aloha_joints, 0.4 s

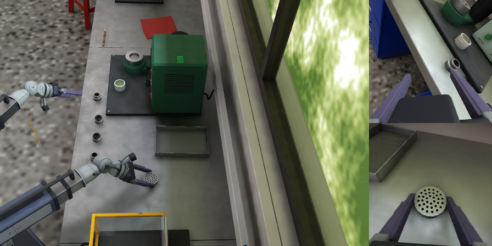R joints 7 37 37 -30 -47 -140, 674 -331 18, 64 -44 -63, -57 -82 0, 63. L joints 16 52 83 36 -45 0, 754 270 31, 79 -20 -57, 22 -78 58, 80. Torso joints 478. Camera -17 -1011 1479, 53 40 -75, 66 -74 7
[0.281, 0.052, 0.083, 0.624, -0.785, -0.005, 1.00, 0.117, 0.037, 0.037, -0.528, -0.813, -2.437, 0.79, 0.478]

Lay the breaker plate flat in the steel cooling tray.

[0.281, 0.052, 0.083, 0.625, -0.784, -0.006, 1.00, 0.105, 0.034, 0.034, -0.627, -0.744, -2.359, 0.67, 0.479]
